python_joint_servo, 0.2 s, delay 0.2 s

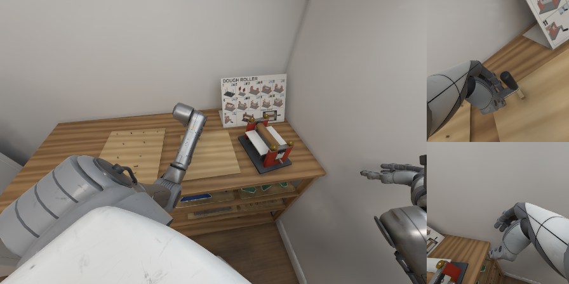R joints 27 35 -30 140 6 -101 111, 587 -186 308, 50 50 -70, 70 -71 -1, 50, tips 13 18 134, 25 84 135, 6 84 136, -11 84 132. L joints 16 15 20 99 -8 -86 26, 574 540 78, 0 0 -100, -72 -70 0, 16, tips 16 -33 134, 26 -65 135, 6 -66 135, -11 -47 61. Torso joints 850. Base. Head 36 47. Camera 120 48 689, 55 40 -73, 59 -81 0
right.servo_j([0.469, 0.618, -0.525, 2.447, 0.107, -1.765, 1.936])
right.gripper.move(0.050)
right.move_thumb(0.013, 0.018, 0.134)
right.move_index(0.025, 0.084, 0.135)
right.move_middle(0.006, 0.084, 0.136)
right.move_ring(-0.011, 0.084, 0.132)
left.servo_j([0.285, 0.253, 0.352, 1.733, -0.138, -1.501, 0.455])
left.gripper.move(0.016)
left.move_thumb(0.016, -0.033, 0.134)
left.move_index(0.026, -0.065, 0.135)
left.move_middle(0.006, -0.066, 0.135)
left.move_ring(-0.011, -0.047, 0.061)
torso.move(0.850)
base.move(0.000, 0.000, 0.000)
head.move(0.630, 0.819)

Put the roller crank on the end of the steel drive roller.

right.move_index(0.025, 0.083, 0.136)
left.servo_j([0.292, 0.232, 0.267, 1.837, -0.154, -1.647, 0.375])
left.gripper.move(0.001)
left.move_thumb(0.020, -0.069, 0.118)
left.move_index(0.023, -0.046, 0.128)
left.move_middle(0.006, -0.050, 0.127)
head.move(0.628, 0.819)
